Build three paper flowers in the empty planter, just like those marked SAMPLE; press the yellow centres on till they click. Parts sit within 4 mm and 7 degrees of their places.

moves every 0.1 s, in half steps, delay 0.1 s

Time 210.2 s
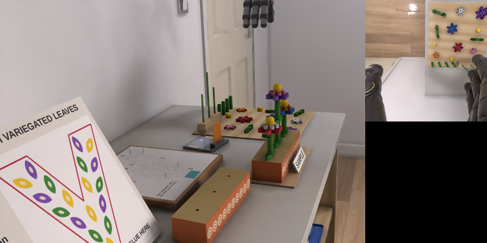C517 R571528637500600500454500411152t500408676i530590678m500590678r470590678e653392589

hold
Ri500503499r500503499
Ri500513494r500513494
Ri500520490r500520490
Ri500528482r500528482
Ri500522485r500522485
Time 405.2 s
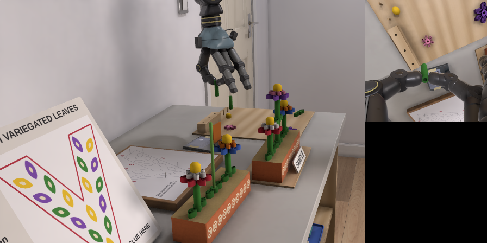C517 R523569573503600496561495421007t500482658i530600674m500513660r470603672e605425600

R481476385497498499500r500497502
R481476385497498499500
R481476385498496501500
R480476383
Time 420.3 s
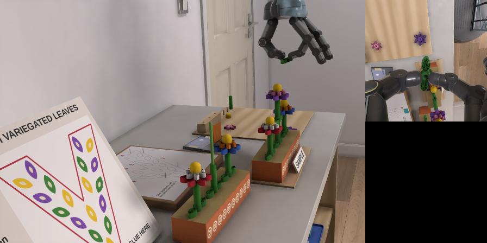C517 R570550550505600497582494443008t500482658i530606670m500513660r470606671e638396586

R451492397
R449492397498496501500
R447492398498496501500
R446492401
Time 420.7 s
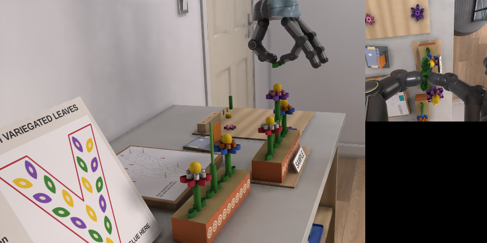C517 R560548529505600497584494445008t500482658i530606670m500513660r470606671e625400579

R444492400498496501500
R442492400
R441490403501496502500
R437490404
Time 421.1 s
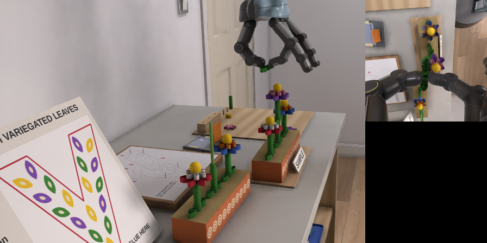C517 R548546508505600497585494447008t500482658i530606670m500513660r470606671e612407571

R437492404499496503500
R436492407498496501500
R436492407
R433492406501498502500
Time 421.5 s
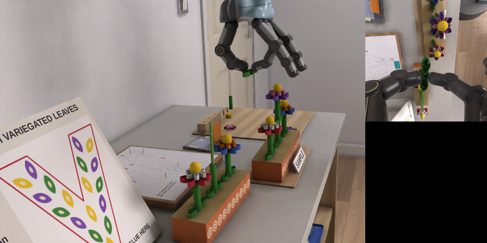C517 R534544489506600497586494449008t500482658i530606670m500513660r470606671e599415562

R434492408499496503500
R434492408499496503500
R436496407
R435502405501496502500
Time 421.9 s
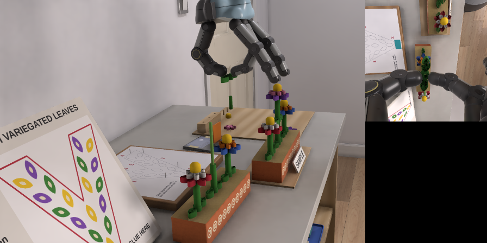C517 R521543470506600498587494451008t500482658i530606670m500513660r470606671e587426549

R435510405
R439524414499496503500
R447542426
R463552448499496503500
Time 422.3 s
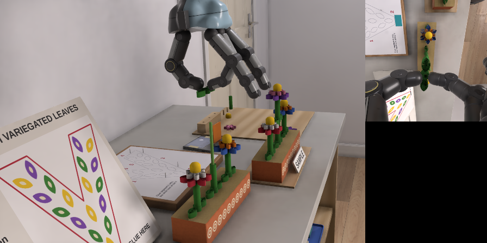C517 R508548452506600498588494453008t500482658i530606670m500513660r470606671e578440534

R480550471
R492536490499498503500
hold
hold
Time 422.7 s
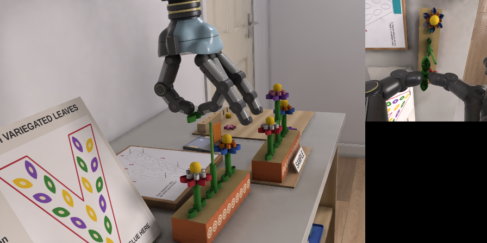C517 R505555448505600498589494455008t500482658i530606670m500513660r470606671e575446529

R501500502
hold
R501500502
R505500502
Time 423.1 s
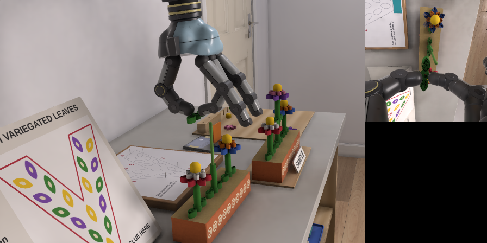C517 R505555448505600498589494455008t500482658i530606670m500513660r470606671e575446530

R521502505500498500500
R536506505500496500500
R534506506t500503498m500497499
R523508504
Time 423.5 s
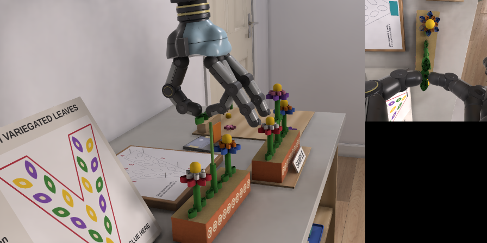C517 R511556449505600498590495456008t500482658i530606670m500513660r470606671e576443532

hold
hold
hold
hold
hold
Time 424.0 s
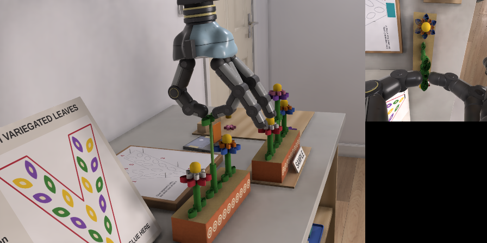C517 R512557449505600498590494456008t500482658i530606670m500514660r470606671e576443532

R502500499
R501502497
R499506498
R500510500
R501512502
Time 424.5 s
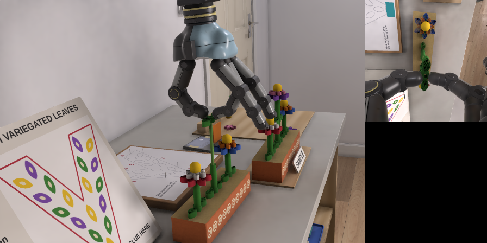C517 R512558449505600498590494456008t500482658i530606670m500514660r470606671e576443531

R503512501
R500512500
R500510500
R500506500
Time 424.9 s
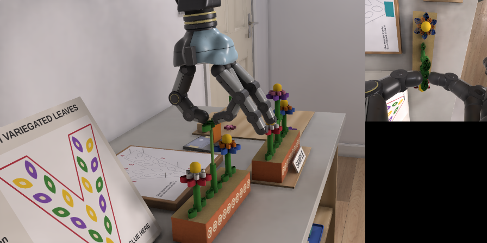C517 R512561449505600498590494456008t500482658i530606670m500514660r470606671e575444531

hold
hold
hold
R501516502
R501532502
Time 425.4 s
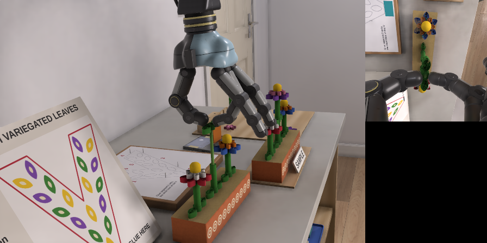C517 R512561449505600498590494456008t500482658i530606670m500514660r470606671e575445531

R501550502e484528502
R500552500
R501554502
R500550500
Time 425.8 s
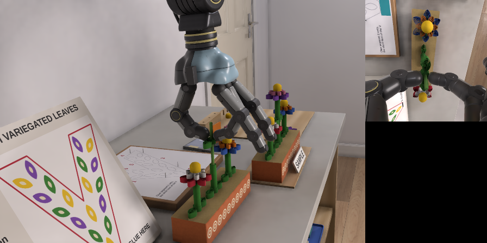C517 R512571449505600498590494456008t500482658i530606670m500514660r470606671e572451531

R500542500
R499532503
R501516502
hold
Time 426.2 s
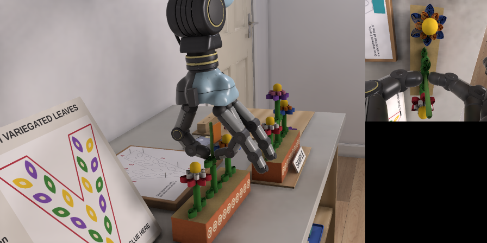C517 R511580449505600498590494456008t500482658i530606670m500514660r470606671e570454530

hold
hold
Rt500502499
R500502500t500501500m500499500
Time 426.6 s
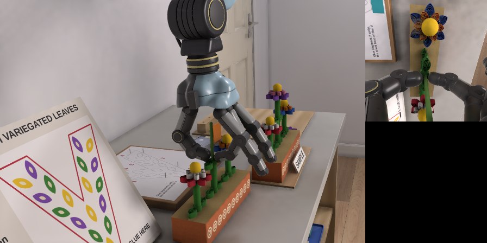C517 R512580449505600498590494456008t500482658i530606670m500514660r470606671e570454530

Rt500499500m500501500
hold
Rt500498500m500502500
R501498502m500502500
